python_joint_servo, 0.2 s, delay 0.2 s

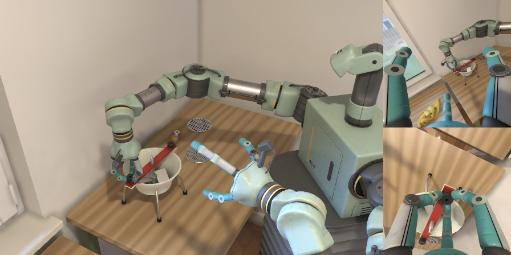R joints 100 28 -104 61 -109 106 -131, 621 -232 187, -3 3 -100, 64 -77 -4, 21, tips 0 -19 145, 16 9 146, -16 9 146. L joints 64 55 -27 134 -102 52 -80, 430 101 477, 43 -90 -7, -88 -44 17, 142, tips 0 82 147, 71 -41 147, -71 -41 147. Torso joints 358. Base. Camera 627 788 1050, -16 -81 -56, -98 21 -1
right.servo_j([1.753, 0.485, -1.816, 1.067, -1.895, 1.842, -2.292])
right.gripper.move(0.021)
right.move_thumb(0.000, -0.019, 0.145)
right.move_index(0.016, 0.009, 0.146)
right.move_middle(-0.016, 0.009, 0.146)
left.servo_j([1.121, 0.968, -0.472, 2.330, -1.782, 0.911, -1.400])
left.gripper.move(0.142)
left.move_thumb(0.000, 0.082, 0.147)
left.move_index(0.071, -0.041, 0.147)
left.move_middle(-0.071, -0.041, 0.147)
torso.move(0.358)
base.move(0.000, 0.000, 0.000)

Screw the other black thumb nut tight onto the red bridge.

right.servo_j([1.755, 0.471, -1.850, 1.053, -1.872, 1.826, -2.614])
right.gripper.move(0.006)
right.move_thumb(0.000, -0.007, 0.140)
right.move_index(0.000, -0.001, 0.137)
right.move_middle(0.001, 0.000, 0.136)
